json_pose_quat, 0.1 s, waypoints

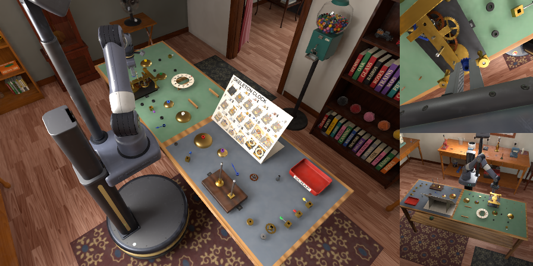R 306 467 182, 0 -1 -100, -26 -97 0, 13. Base. Camera -109 -792 1099, 38 52 -77, 80 -60 -1
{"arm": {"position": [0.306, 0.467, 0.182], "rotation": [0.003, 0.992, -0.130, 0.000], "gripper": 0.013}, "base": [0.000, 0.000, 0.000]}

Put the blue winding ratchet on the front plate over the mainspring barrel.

{"arm": {"position": [0.299, 0.493, 0.180], "rotation": [0.001, 0.992, -0.130, -0.003], "gripper": 0.009}}
